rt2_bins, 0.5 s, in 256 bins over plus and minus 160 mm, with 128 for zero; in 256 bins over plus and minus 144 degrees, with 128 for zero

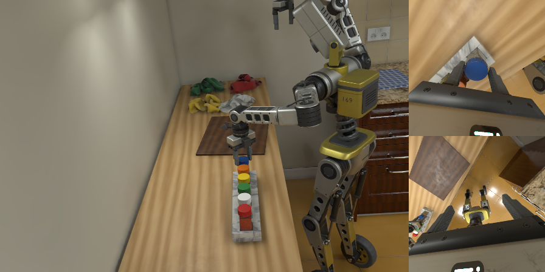R 391 -104 518, 0 0 -100, 0 -100 0, 110. L 155 518 116, 0 0 -100, -21 -98 0, 54. Base. Camera -858 1551 974, 69 -57 -45, -68 -72 -13

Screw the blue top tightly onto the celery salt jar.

0 128 128 128 128 128 128 0 128 128 128 128 128 134 173 128 128 128
